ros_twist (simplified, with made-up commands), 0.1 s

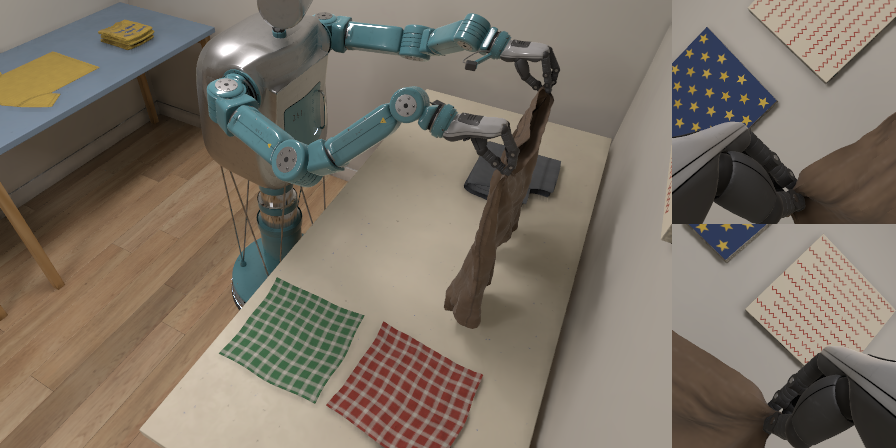R 762 -248 1280, 65 0 -76, 76 0 65, 0, tips 16 36 124, 22 49 125, 5 46 125. L 763 95 1280, 66 0 -75, -75 0 -66, 0, tips 16 -34 124, 21 -46 124, 3 -43 123. Base. Camera 833 -1048 1852, -35 62 -71, 87 49 0

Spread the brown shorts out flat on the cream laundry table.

right_twist: {linear: {x: 0.082, y: -0.007, z: -0.007}, angular: {x: 0.02, y: -0.13, z: 0.00}}
right_gripper: {position: 0.000}
right_thumb: {thumb_x: 0.000, thumb_y: 0.000, thumb_z: 0.000}
right_index: {index_x: 0.000, index_y: 0.000, index_z: 0.000}
right_middle: {middle_x: 0.000, middle_y: 0.000, middle_z: 0.000}
left_twist: {linear: {x: 0.087, y: 0.002, z: -0.006}, angular: {x: 0.00, y: -0.11, z: 0.01}}
left_gripper: {position: 0.000}
left_thumb: {thumb_x: 0.000, thumb_y: 0.000, thumb_z: 0.000}
left_index: {index_x: 0.000, index_y: 0.000, index_z: 0.000}
left_middle: {middle_x: 0.000, middle_y: 0.000, middle_z: 0.000}
cmd_vel: {linear: {x: 0.000, y: 0.000}, angular: {z: 0.00}}
